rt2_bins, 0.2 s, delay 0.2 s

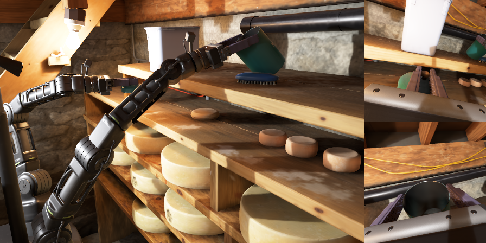R 680 -411 1716, 89 -29 35, -31 -95 0, 103. L 464 -5 1556, 97 -24 0, -24 -97 0, 20. Camera -40 -1211 1751, 49 83 -27, 86 -52 -3

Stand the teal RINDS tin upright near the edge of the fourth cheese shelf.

0 111 125 129 130 135 125 38 128 128 128 128 128 128 214
